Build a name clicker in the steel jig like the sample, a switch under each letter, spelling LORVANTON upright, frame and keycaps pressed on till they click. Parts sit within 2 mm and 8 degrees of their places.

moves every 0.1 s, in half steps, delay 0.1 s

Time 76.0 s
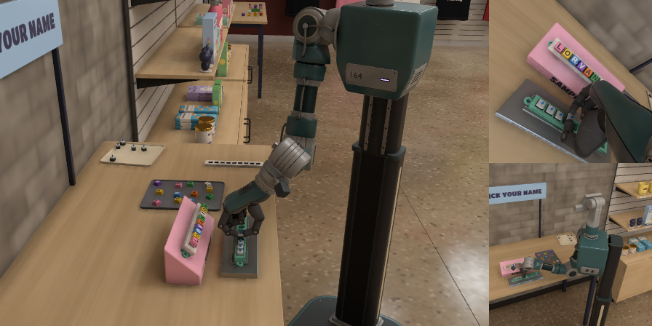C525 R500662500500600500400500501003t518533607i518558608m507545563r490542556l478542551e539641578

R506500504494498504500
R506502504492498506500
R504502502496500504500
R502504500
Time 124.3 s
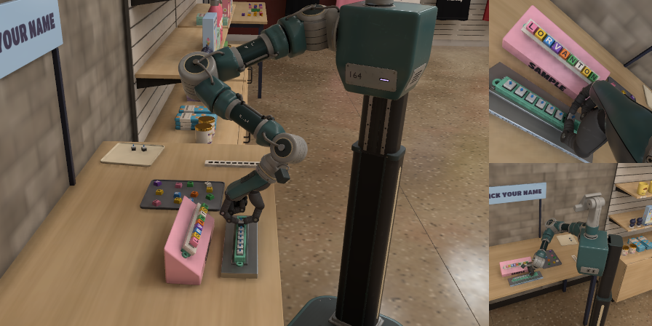C525 R501662514498600496400498499003t518533606i518558608m506544563r490542556l478542551e472586570

R502510500
R502510500t500506498i502492496m500501499r500501500
R502508500
hold
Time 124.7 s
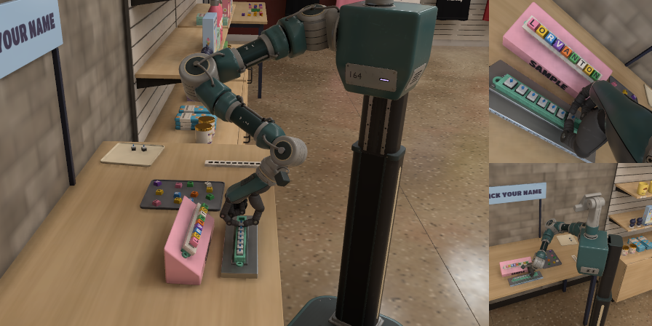C525 R501664514498600496400498500003t518533607i519558608m506545563r490543556l478542551e472587570

R502502500
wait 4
R502500500
hold
hold
Ri500494496
Rt500503499i500497499
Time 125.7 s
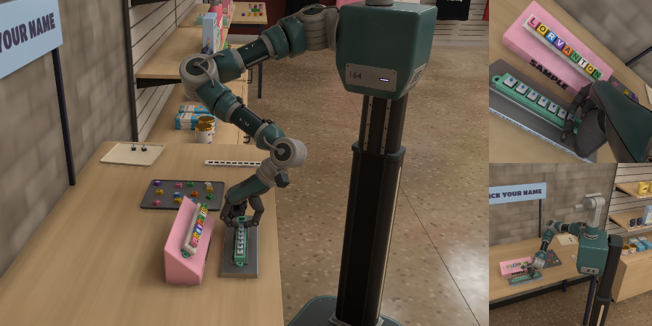C525 R501665514498600496400498500004t518533607i519557608m506545562r490543556l478542551e472587570

Rt500499500i501500500
Ri500501500
Rt500498500i500502500
Rt500497500i500503500
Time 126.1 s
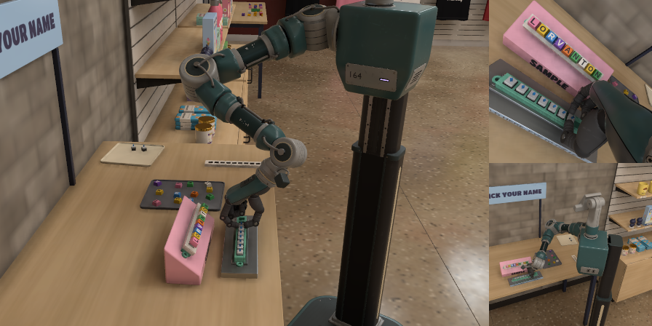C525 R501665514498600496400498499005t518532607i519558608m506545562r490543556l478542551e472587570

Rt500496500i500505500m500500501r500500501l500500501
Ri499506500m500499505r500499502l501498503
Rt500499500m500498507r500498506l501498505
Rm500498508r500499504l500499503
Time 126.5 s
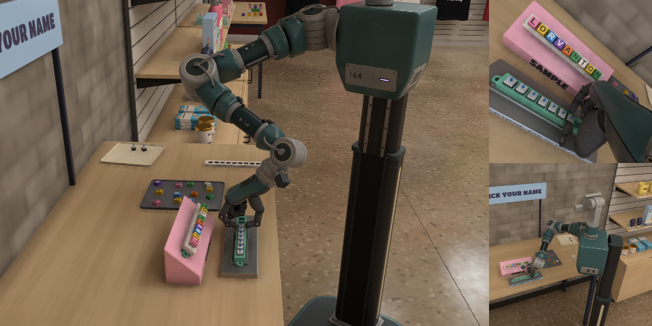C525 R501665514498600496400498499011t518528607i519563608m506545564r490542557l478541552e472587570

Rt500501499i499500499m500500506l500500502
Rm500500504r500500502l500500502
hold
R502498500m500500502r500500502l500500502
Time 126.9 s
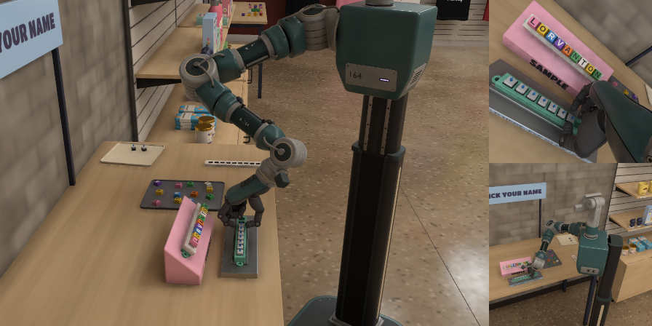C525 R501665514498600496400498500011t518529606i518565608m506543573r490541562l478540557e472587570

R502496500r500500502l500500502
R502486500r500500502
R504472502
R507466518r500499501e489482511
R516474545500504500500r500499501l501499501e489488521
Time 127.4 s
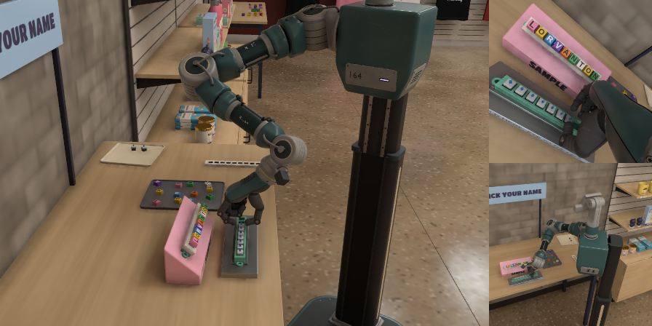C525 R501662514498600496400498500010t518529606i518565608m506543574r490541565l478540559e472586571

R510484581500510500500e484494547
R493488608500518500500e478494577
R472488623502524500500e475488601
R456490622502528500500e476476613
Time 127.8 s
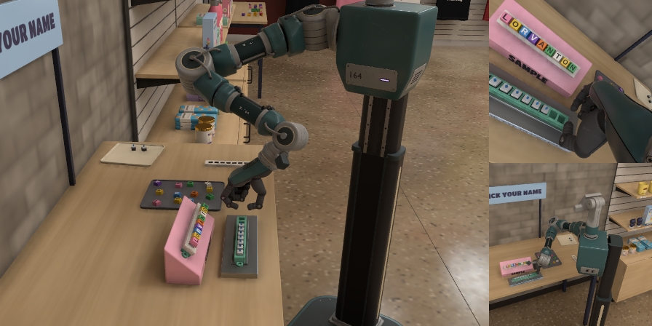C525 R501658528498600496400498506010t518529606i518565608m506543574r490540566l479539560e469584579

R446494617502528500500e482468619
R438498613502530500500e490462626
R434500613502530500500e500458630
R431498609500532500500e510452629
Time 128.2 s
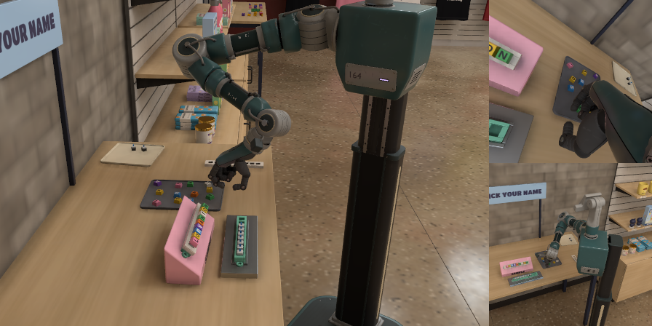C525 R490657552498600497403499525010t518529606i518565608m506543574r490540566l479539560e465579603

R429500607500532500500e520452623
R425500604502532500500e528452618
R423502604502532498500e533448608
R421502602500532498500
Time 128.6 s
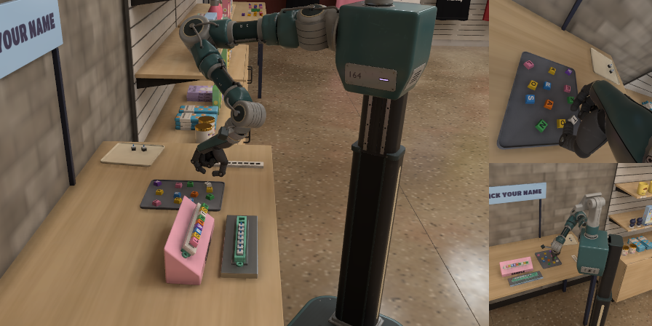C525 R475657573498600498411499545010t518529606i518565608m506543574r490540566l479539560e468569627

R419502600500532500500
R419502602502532500500
R417502600502532500500
R417504598500532500500
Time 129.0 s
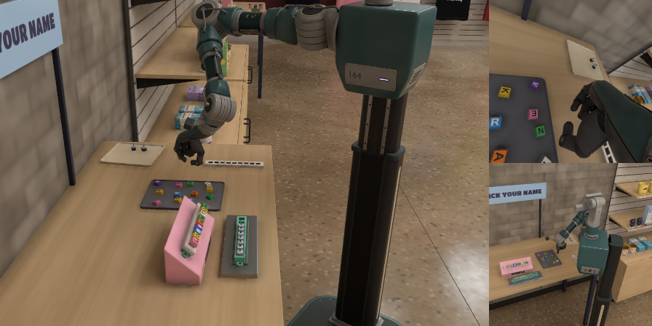C525 R458658593499600499423500564010t518529606i518565608m506543574r490540566l479539560e476561644

R415506598500532500500
R415506598500532500500
R413506596500532500500
R413506594500534500500
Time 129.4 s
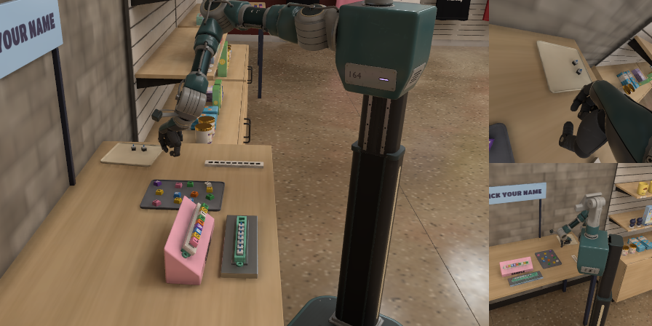C525 R441660613499600499439500579010t518529606i518565608m506543574r490540566l479539560e481557651

R411508592500534500500
R411508592502532500500
R416510588502530500500
R424512580500528500500
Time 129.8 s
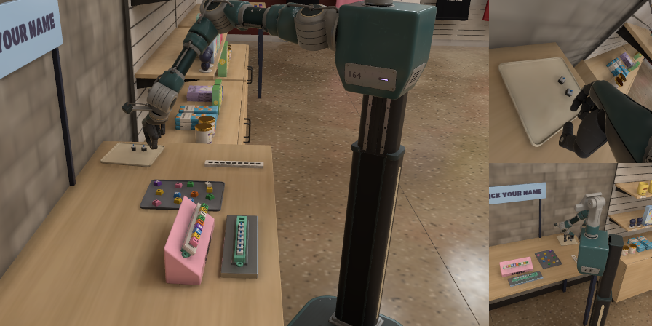C525 R423662632500600499459501591010t518529606i518565608m506543574r490540566l479539560e480557650

R437514565500524502500
R454514548500516502500
R475510527502510500500
R491504512
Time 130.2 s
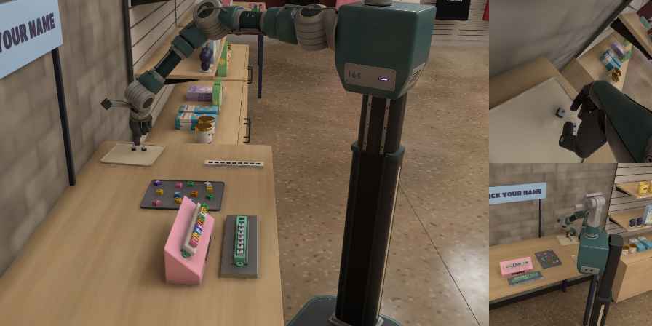C525 R409665645500600499474501597010t518529606i518565608m506543574r490540566l479539560e476561644

hold
R504498500500500502500
hold
hold
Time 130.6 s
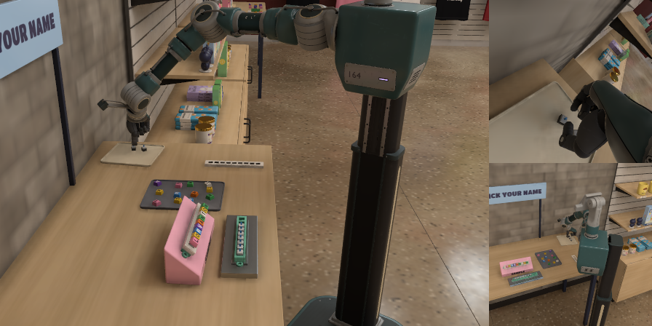C525 R408666647500600499476501597010t518529606i518565608m506543574r490540566l479539560e475562642

hold
hold
hold
R504496498
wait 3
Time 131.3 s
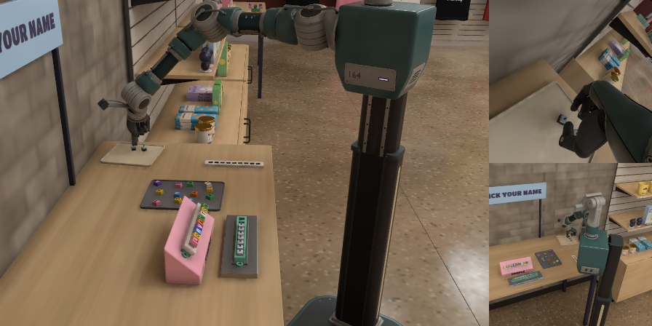C525 R408666647500600499476501597010t518529606i518565608m506543574r490540566l479539560e475562642

R500512500500494500500
R496526498500488500500
R496528498
R500520498
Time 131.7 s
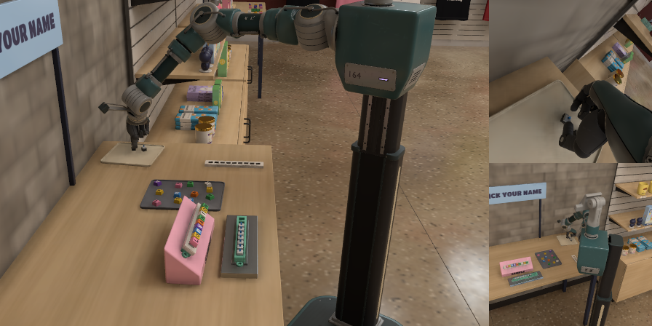C525 R407669647500600499471501596010t518529606i518565608m506543574r490540566l479539560e474563641

hold
R504502502
hold
hold
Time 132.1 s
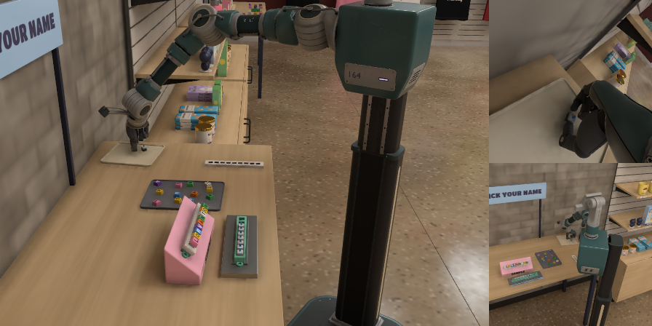C525 R407671647500600499471501596010t518529606i518565608m506543574r490540566l479539560e473565639

hold
Rt500505500i501495500
R504498498500502500500
Ri501495500
Ri500495500
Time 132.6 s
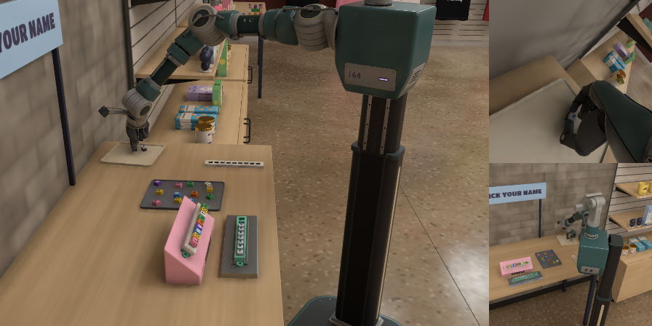C525 R407671647500600499472501596004t518533606i518561608m506543574r490540566l479539560e473565639

Rt500497500i500499500
Rt500500499i500498498m500500499r500500499l500500499
Rt500502498i500498498m500500497r500500497l500500498
Rt500504499i500496499l501500497
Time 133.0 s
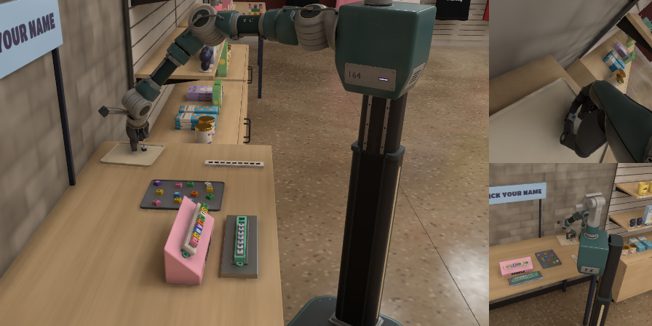C525 R407671646500600499472501596004t517532606i518559607m506543574r490540565l479539559e473565639

Rm500500497r500500497
R504496500m500500497r500500497l501501498
R504480500500498500500i501496499m500500497l500501498
R506464496500496500500t501505498i501495498m500500497r500501498
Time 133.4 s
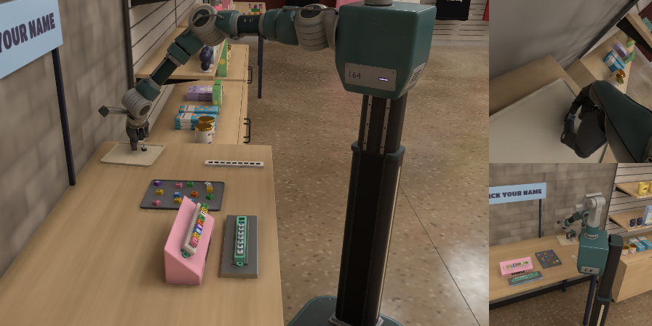C525 R407671646500600499472501596003t517533606i518558608m506544570r490540562l479539556e473565639

R525458481500492500500i501494497m500500497r500501498l500500498
R550464458500484500500t501506497i501493497m500500497r500501497l500501498
R575472432500476500500
R592478414500470500500t500507497m500501497r500501498l500501498
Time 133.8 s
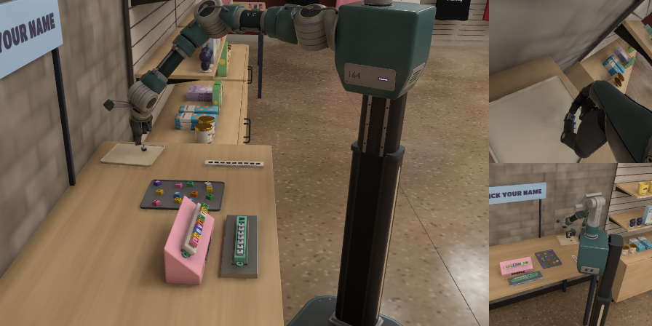C525 R413663641500600500464500593003t518533607i518558608m506544566r490541559l479540553e477560646

R601482403500468500500
R603486403500466500500e519498527
R601488401500466500500m500501499r499501498l500501499
R599492399498466498500
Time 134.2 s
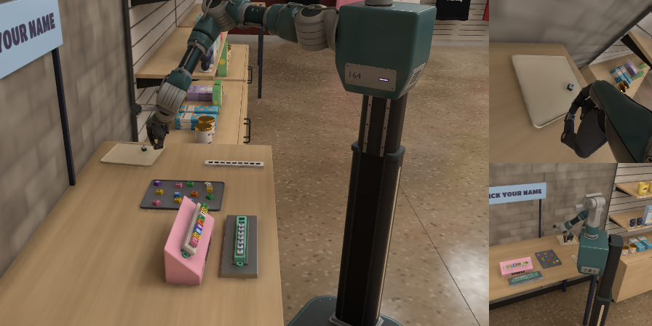C525 R432660623499600500444500583003t517533607i518558609m506545563r490542557l478541552e482556652

R599492399500466498500
R597492397500466498500
R597494397500466500500
R595496397498466500500
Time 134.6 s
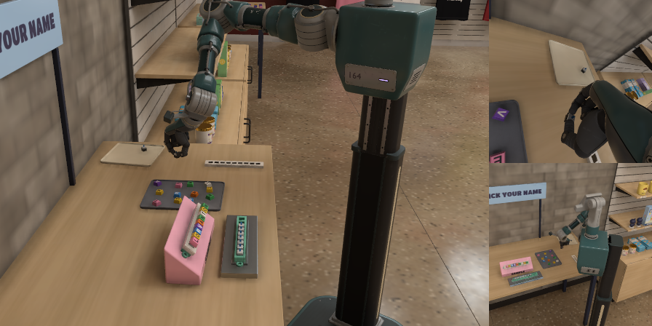C525 R452658603500600500427500568003t517533607i518558609m506545563r489542556l478542551e480557650

R595496395498466500500
R593496392500466498500e458540426
R592496390500466498500e455540404
R588498390500468500500e457544392
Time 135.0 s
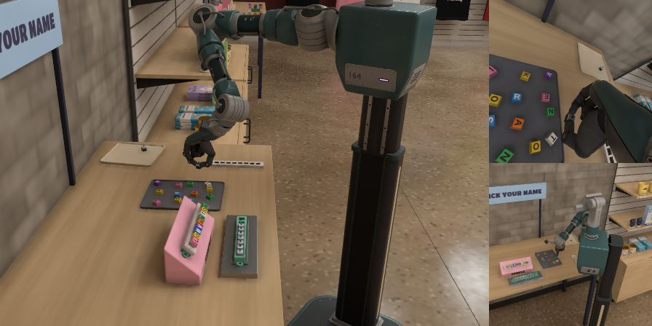C525 R470657582500600499413500549003t517533607i518558609m506545563r489542556l478542551e473564639

R586500390500468500500e466550382
R588502388500468500500e476556373
R582502386500468500500e487550367
R578504384500468500500e497544366
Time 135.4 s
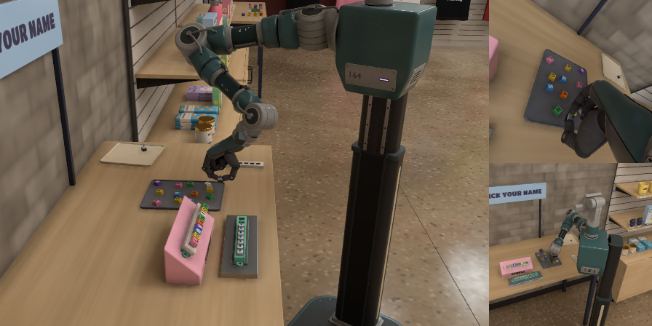C525 R488657560500600499404500528003t517533607i518558609m506545563r489542556l478542551e466574614

R570508379500468500500
R560510377500470500500
R542512380500474498500
R523514391498480498500e522510415
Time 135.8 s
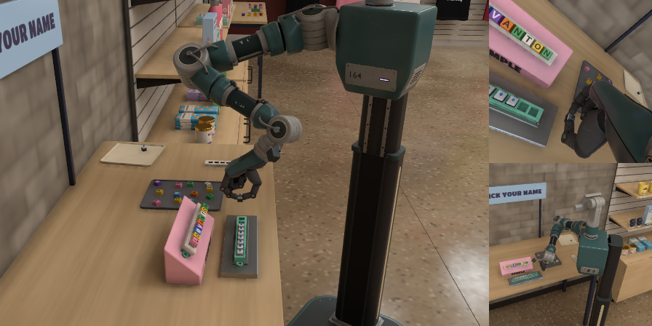C525 R501659535500600500400500508003t517533607i518558609m506545563r489542556l478542551e467583587

R504516414498488500500e515500441
R493514440498494500500
R491508470
hold
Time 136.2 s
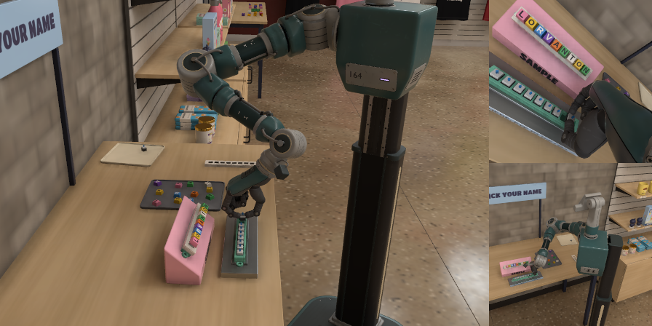C525 R501662519501600500400501500003t517533607i518558609m506545563r489542556l478542551e471585574

hold
hold
hold
Rt502507497i501493496r500501500
hold
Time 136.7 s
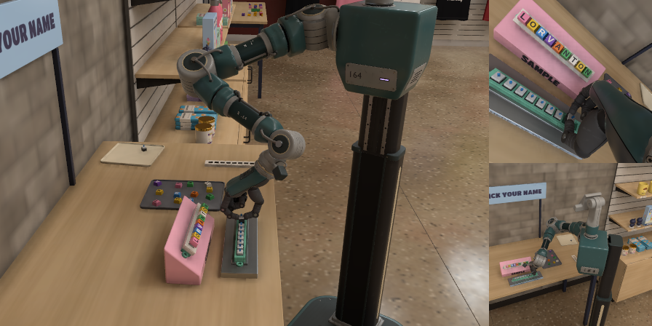C525 R501662519501600499400501500003t517533607i518558609m506545563r489542556l478542551e471585573

R502500502
hold
hold
hold
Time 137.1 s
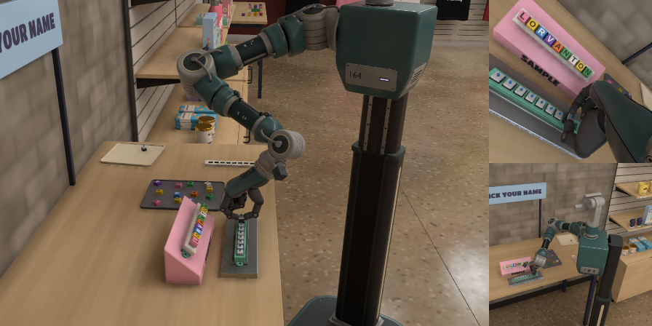C525 R501662519501600499400501500004t517533607i518558608m506545563r490543556l478542551e471585574

R502500500498500502500
R504502502494500506500
R504502502492500506500
R504502502496500504500
R502504500
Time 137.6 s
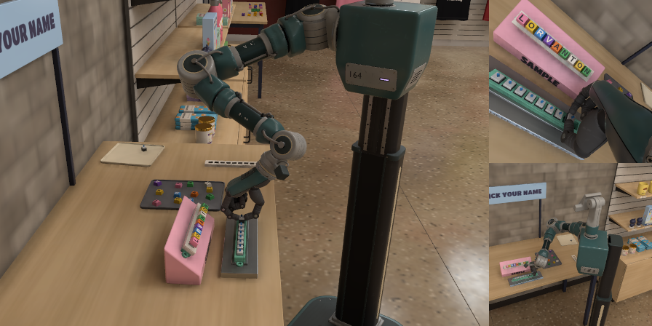C525 R501662519498600495400498500004t517533607i518558608m506545563r490543556l478542551e471586574

R502508500
R502510500
R502510500
R502508500
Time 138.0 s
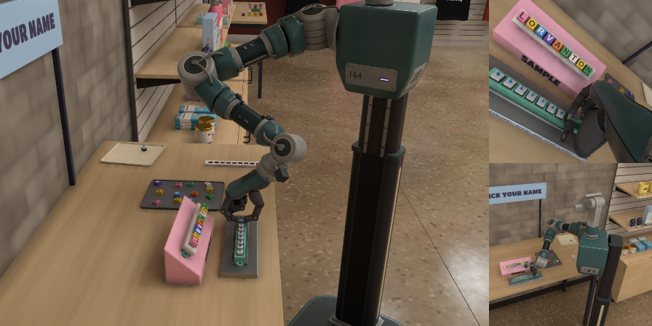C525 R501664519498600496400498500004t518533607i518558608m506545563r490543556l478542551e471586574

hold
hold
Rt501506497i501494496
hold
Rt501504498i501496497
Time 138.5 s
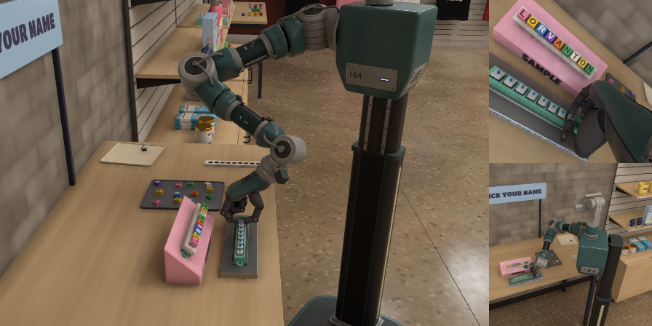C525 R501665519498600496400498500004t518533607i518558608m506545563r490543556l478542551e471587574

Rt500501499i500498499
Rt500499500i500501500
Rt500498500
Rt500497500i500503500
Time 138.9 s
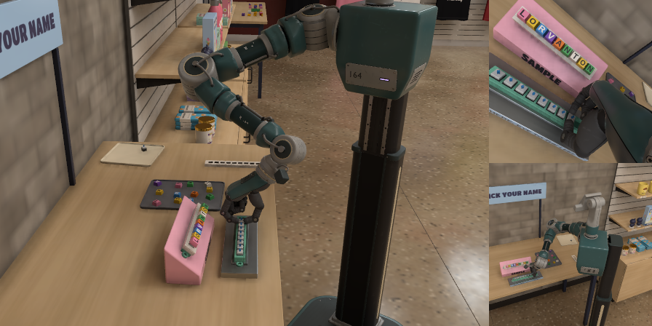C525 R501665519498600496400498500004t518533607i518558608m506545563r490543556l478542551e471587574

Rt500497500i500503500
Rt500496500i499506500m500499502r500499501l500499501
Rm500499505r500500503l500500503
Rt499500500m500500506r500498506l500499504
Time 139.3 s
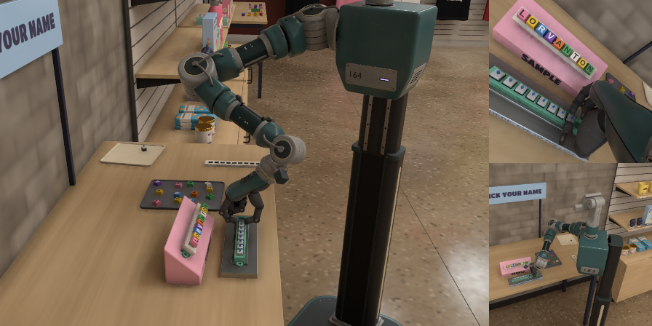C525 R501665519498600496400498500010t518529607i518562608m506545563r490543556l478542551e471587574

Rm500500506r500499503l501498506
Rt500501500m500500505r500497504l501498503
Rm500499505r500499505l500500502
R504498502l500500502
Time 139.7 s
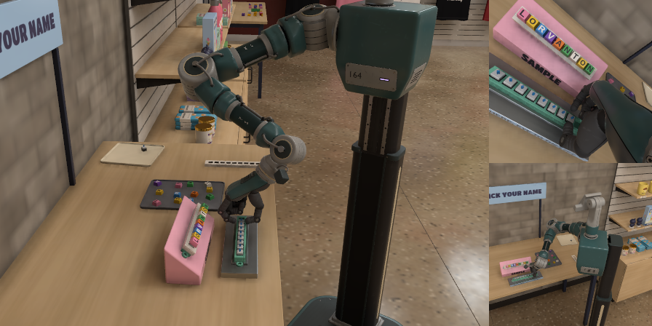C525 R501665519498600496400498500011t517529607i517565608m506544571r490541562l478540557e471587574

R504496502r500500502
R502492500r500500501
R502480500
R504470504l501499501
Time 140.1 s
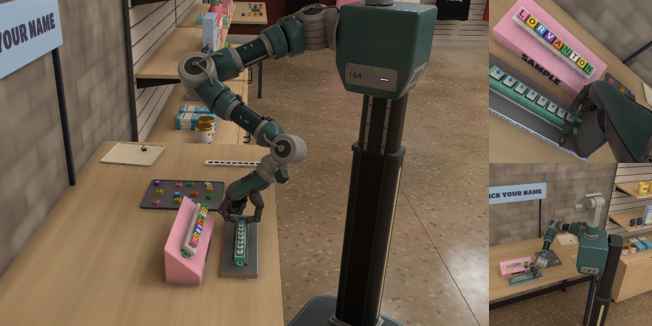C525 R501664519498600496400498500011t518529607i517565608m506544574r490540566l478540559e471587574

R513470529e489484515
R515478561500504500500e488490531
R505484596500510500500e481490563
R486486619500516500500e477486595
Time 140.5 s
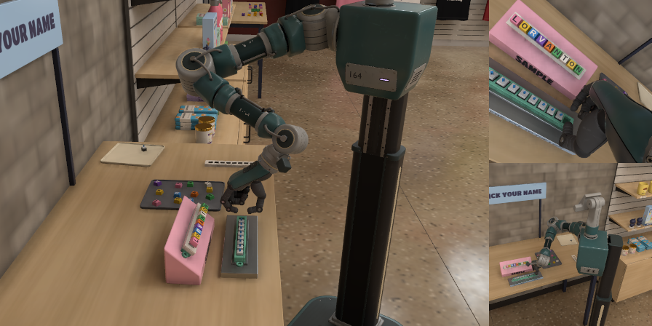C525 R502659524498600495400498501011t518529607i517565608m506544574r490540566l479539560e469584577

R466490626502520500500e476476617
R452494626502522500500e484468629
R442496619502522500500e493458636
R436496617502524500500e503450640
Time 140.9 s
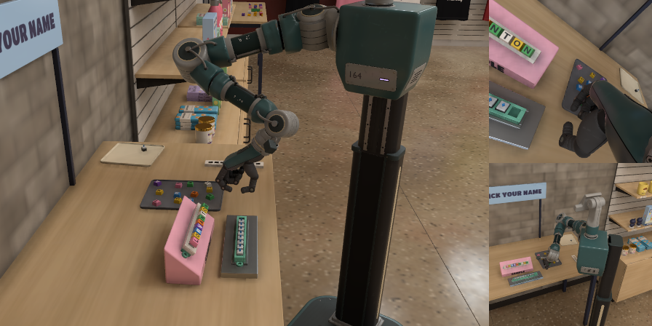C525 R496657549498600496401498513011t518529607i517565608m506544574r490540566l479539560e465580598

R432498613502524498500e515442641
R428500611502524498500
R426500611500524500500
R423502608500526500500
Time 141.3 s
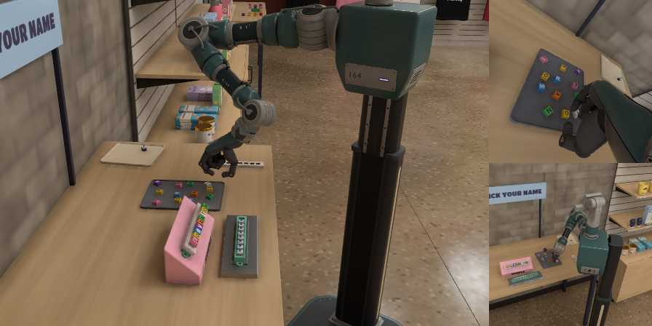C525 R482657571498600497404499529011t518529607i517565608m506544574r490540566l479539560e468570625

R421502608500526500500
R419504604502524500500
R419504604502524500500
R417504602500526500500e547468560
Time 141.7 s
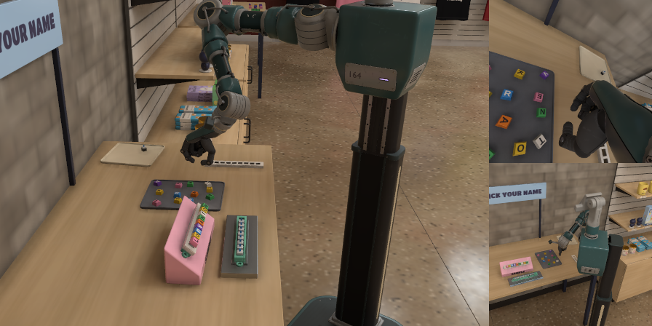C525 R465658593498600498411499545011t518529607i517565608m506544574r490540566l479539560e478560647

R415504602500526500500e544476550
R415506602500526500500e536484540
R413506600502524500500
R411508598500526500500
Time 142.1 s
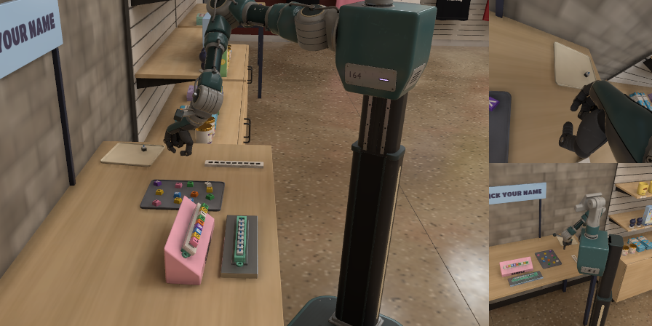C525 R448659613499600499420500560011t518529607i517565608m506544574r490540566l479539560e486555657

R411510598500526500500
R411510596500526500500
R418512588502522500500
R426514576502520500500
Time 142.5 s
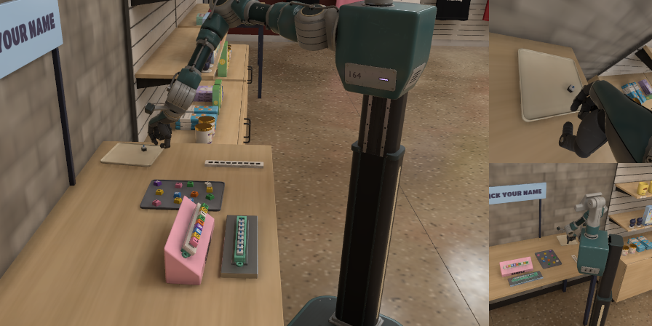C525 R430662633500600499432501573011t518529607i517565608m506544574r490540566l479539560e487554658

R443516559502516500500
R460514540502512500500
R481508519
R496502506
